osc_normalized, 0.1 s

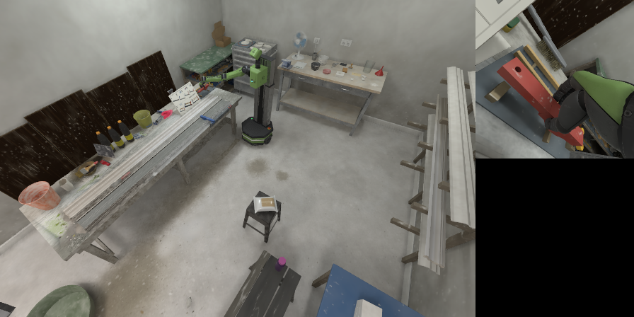R 380 -754 813, -38 -5 -93, 17 -99 -2, 25, tips 15 26 125, 21 65 126, 4 66 125, -13 65 121. Base. Camera 1977 1521 2388, -45 -46 -76, -68 73 -4

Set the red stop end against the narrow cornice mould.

[0.000, 0.000, 0.000, 0.000, 0.000, 0.000, 0.79, 0.000, 0.000, 0.000, 0.000, 0.000, 0.000, 0.000, 0.000, 0.000, 0.000, 0.000, 0.000, 0.000, 0.000, 0.000]
